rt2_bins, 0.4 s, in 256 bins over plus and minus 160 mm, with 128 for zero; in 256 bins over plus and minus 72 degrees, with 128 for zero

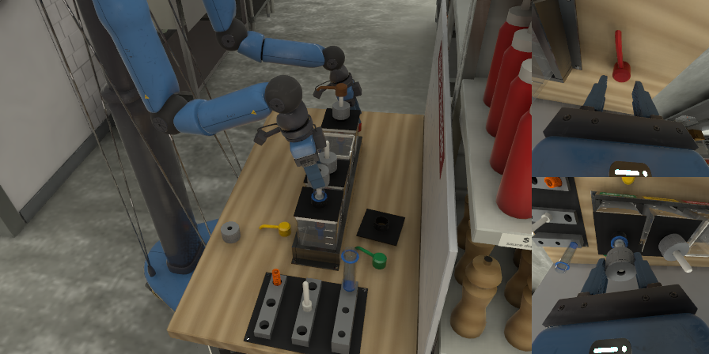R 491 -265 238, 26 7 -96, -26 97 0, 47. L 523 258 55, 34 3 -94, -8 100 0, 46. Base. Camera 656 -1042 920, -26 71 -65, 96 26 -10

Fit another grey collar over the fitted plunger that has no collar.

0 128 128 100 128 128 128 161 128 128 128 128 128 128 131 128 128 128
